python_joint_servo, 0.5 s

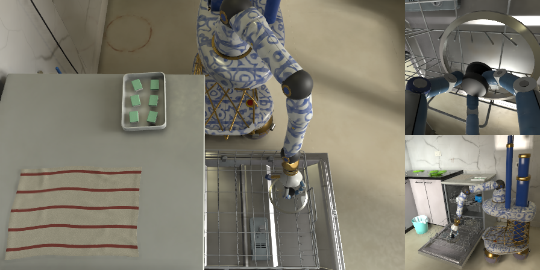R joints -34 87 -6 79 -19 -10 -95, 543 266 324, 35 18 -92, -82 53 -21, 29, tips 0 -22 145, 20 12 144, -19 11 145. Torso joints 318. Camera 950 -110 1810, -41 0 -91, -1 100 0
arm.servo_j([-0.587, 1.520, -0.103, 1.377, -0.335, -0.167, -1.655])
arm.gripper.move(0.029)
arm.move_thumb(0.000, -0.022, 0.145)
arm.move_index(0.020, 0.012, 0.144)
arm.move_middle(-0.019, 0.011, 0.145)
torso.move(0.318)

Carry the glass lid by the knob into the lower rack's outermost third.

arm.servo_j([-0.587, 1.526, -0.104, 1.372, -0.335, -0.168, -1.654])
arm.gripper.move(0.037)
arm.move_thumb(0.000, -0.028, 0.146)
arm.move_index(0.025, 0.015, 0.145)
arm.move_middle(-0.025, 0.014, 0.145)
